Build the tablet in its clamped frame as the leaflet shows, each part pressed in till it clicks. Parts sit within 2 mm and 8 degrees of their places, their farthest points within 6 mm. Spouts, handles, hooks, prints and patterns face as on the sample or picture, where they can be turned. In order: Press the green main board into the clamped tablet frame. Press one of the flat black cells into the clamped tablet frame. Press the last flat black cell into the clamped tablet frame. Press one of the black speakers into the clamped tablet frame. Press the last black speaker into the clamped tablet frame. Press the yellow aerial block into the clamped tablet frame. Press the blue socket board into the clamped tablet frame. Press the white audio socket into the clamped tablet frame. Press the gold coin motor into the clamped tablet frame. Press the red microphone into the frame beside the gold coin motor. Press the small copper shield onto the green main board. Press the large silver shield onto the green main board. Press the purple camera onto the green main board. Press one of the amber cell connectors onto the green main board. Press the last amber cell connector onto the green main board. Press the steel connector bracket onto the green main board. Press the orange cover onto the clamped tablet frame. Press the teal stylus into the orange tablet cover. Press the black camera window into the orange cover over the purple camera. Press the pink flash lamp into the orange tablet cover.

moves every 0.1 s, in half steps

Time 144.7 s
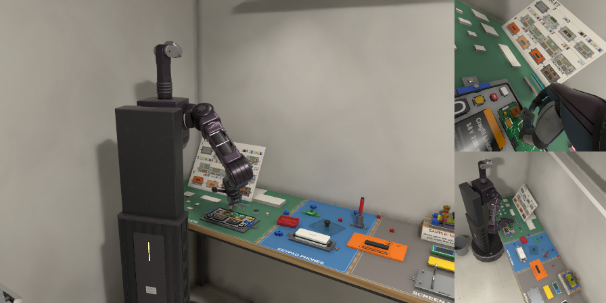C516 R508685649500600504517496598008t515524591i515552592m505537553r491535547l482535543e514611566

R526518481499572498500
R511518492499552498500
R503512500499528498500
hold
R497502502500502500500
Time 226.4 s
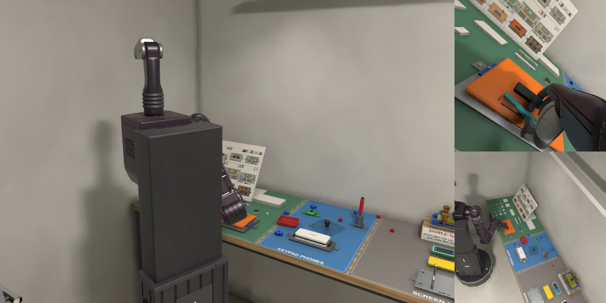C516 R500688626500600500563500578004t513527590i516550593m506537553r491536547l481535543e508639543

Rt500499500i499503500
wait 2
R497500500i500502500
R496498498
R496492498i500502501
R496488498t501505500i500495499m500499509r500497509l501498507
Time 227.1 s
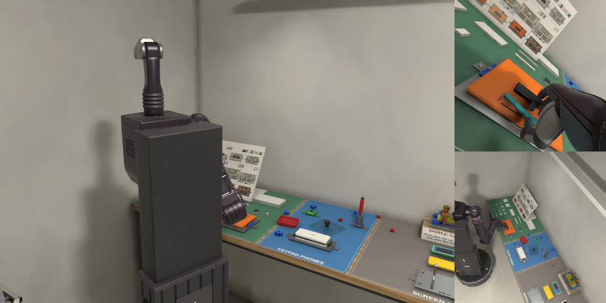C516 R500687626500600500562500578006t513526590i515553593m506537553r491536547l481535543e508639543

R498492501i500494499
Ri501494499
R501500502i501494500
Rt501502500i501495499
R497506500t500502500
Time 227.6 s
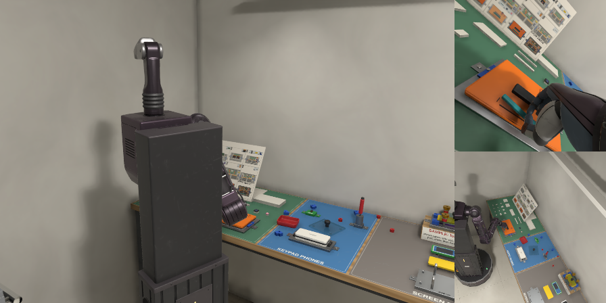C516 R500686626500600500562500578000t515532590i516543592m506536562r491533556l482533550e508639543

R497514500t500503500
R497516500t500504500i500499500
R497516500
R497524500499500498500
R499528498t500503501
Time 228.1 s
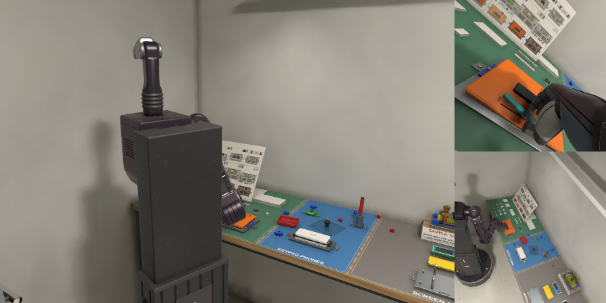C516 R500687626500600501562499578000t514533589i516543590m506536562r491533556l482533550e507639543

R499528498
hold
Rt501500502
R499526498t501500500i500500501r500500499
R499514498t501503499i500497499m500500498r500500498l500500498
R497500500t501505498i500496499
R497484500t501503500i500499501e511494502
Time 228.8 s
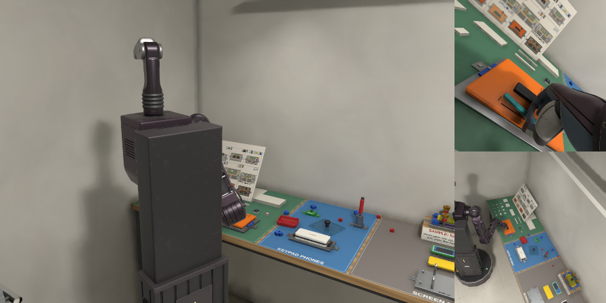C516 R500688626500600500563500578000t514534588i516543589m506536560r491533554l482533548e507640543

R499472498t500497501i499505502m500500501r500500501l501500501
R498478497t500494502i499509502
R496490498t500494501m500500502
R497498500l500500501
hold
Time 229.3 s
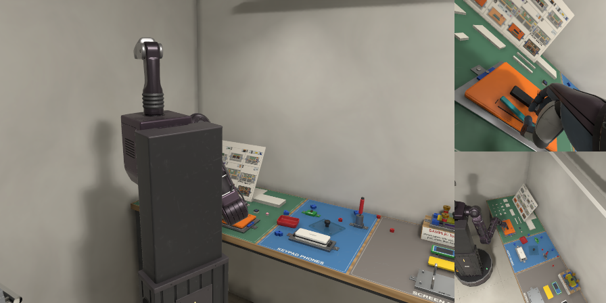C516 R500684626500600500562500578003t515528590i515551592m506536562r491533555l482533549e509639543

Rt500497500i499502500
R498500501
R498502501500498500500
R497504502i500501500
R498504501500496500500
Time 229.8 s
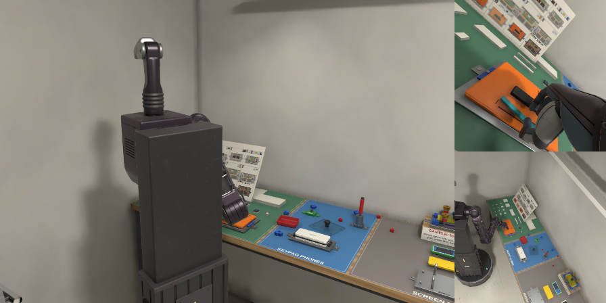C516 R500684627500600500562500579007t514525590i515554592m506536562r491533555l482533550e509639544

hold
hold
hold
R498504501500518500500
R500508500500532500500
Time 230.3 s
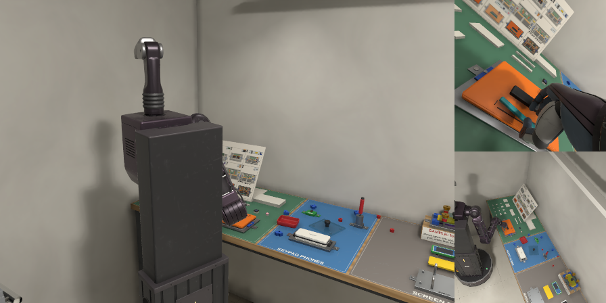C516 R500685627500600500567500574007t514525590i515554592m506536562r491533555l482533550e508639544

R497508500500526500500
R497508500
R500508500
R500508500t500505500i501495500
R498506501
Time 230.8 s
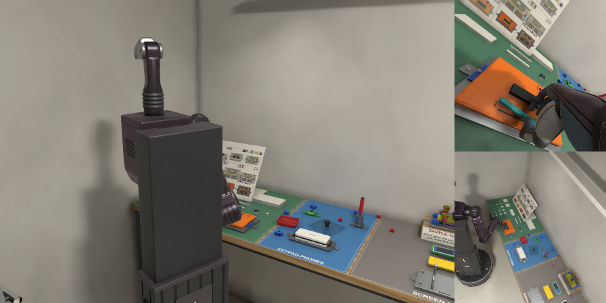C516 R501687627500600500573500569004t514528590i515551592m506536562r491533555l482533550e503642545

R497506500i500495500
Rt500497500i500495500
Ri500495500
Ri501495499
Rt500502500i500498499
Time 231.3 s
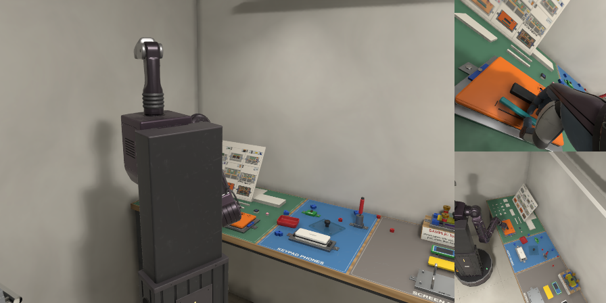C516 R501688627500600500573500569002t514526590i516545592m506536562r491533555l482533550e503642545

Rt501505498i501497497m500500498r500501498l500500499
Rt501507498i501496497m500500497r500500497l501500498
hold
R497498500i501494497m500500497r500500498l501500498
R497496500t500506498r500500498l500500498
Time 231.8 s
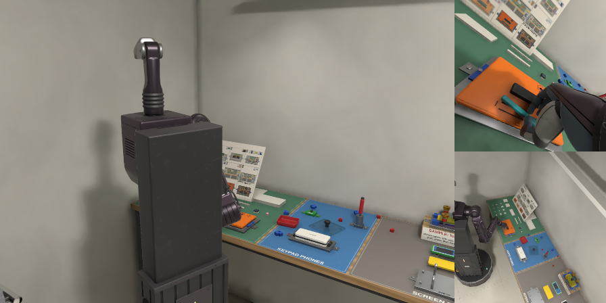C516 R500688627500600500573500569000t515528590i516545592m506537559r491534552l483533548e503642545

R497492500m500500497r500500498l500500498
R497490500r500500498l500500498
R498488501
R498490501t501506497m500500498r500501498l500501498
R497494500500496500500
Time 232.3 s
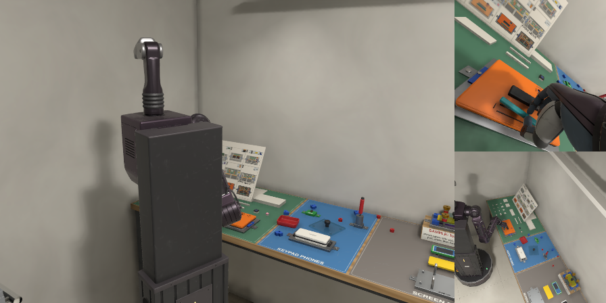C516 R500685627500600500572500569000t514528591i516545592m506537555r492534549l482533544e503642545

R497498500500492500500
R497500500500480500500m500501498r500501498l500501499
R497500500500472500500
R499500498500480500500
hold
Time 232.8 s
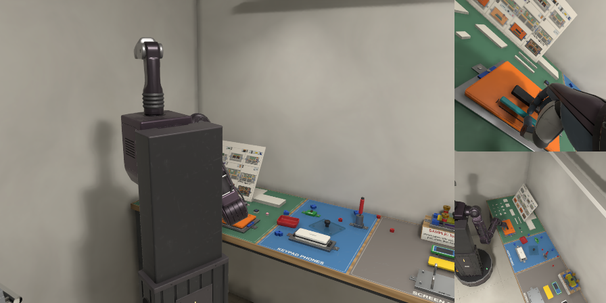C516 R500685627500600500561500580001t515528591i516545592m506538553r492535547l482535543e509639543

hold
hold
R496504501e504500505
R497510502e504500505
R498510501
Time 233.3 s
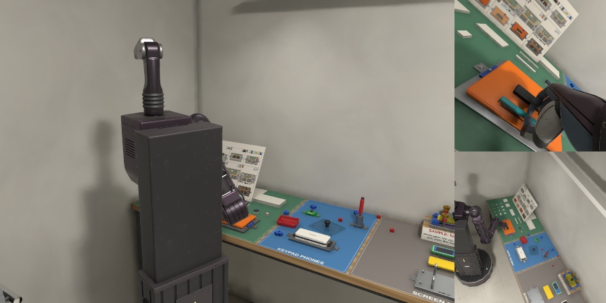C516 R500687627500600500561500580001t515528591i516545592m506538553r492535547l482535543e509639544

R498508501
hold
R497502500
hold
hold
